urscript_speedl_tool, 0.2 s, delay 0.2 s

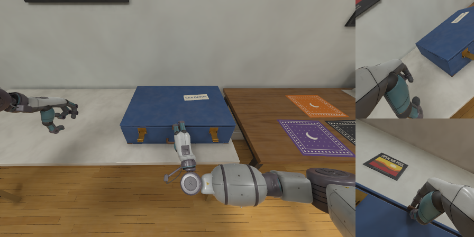R -5 484 444, -17 25 95, 0 -97 25, 5, tips 21 46 153, 29 71 154, 5 72 154. L -485 411 410, 0 100 0, -14 0 -99, 30, tips 24 -23 134, 24 -93 136, 9 -54 93. Base. Head 0 43. Camera 642, 0 68 73, 100 0 0

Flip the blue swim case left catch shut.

speedl(in_tool([0.000, -0.003, 0.000, 0.00, 0.00, 0.00]), a=5) # right
rq_move(255) # right
set_thumb([0.000, 0.000, 0.000]) # right
set_index([0.000, 0.000, 0.000]) # right
set_middle([0.000, 0.000, 0.000]) # right
speedl(in_tool([0.000, 0.000, 0.000, 0.00, 0.00, 0.00]), a=5) # left
rq_move(192) # left
set_thumb([0.000, 0.000, 0.000]) # left
set_index([0.000, 0.000, 0.000]) # left
set_middle([0.000, 0.000, 0.000]) # left
set_base([0.000, 0.000, 0.00])
set_head([0.00, 0.00])
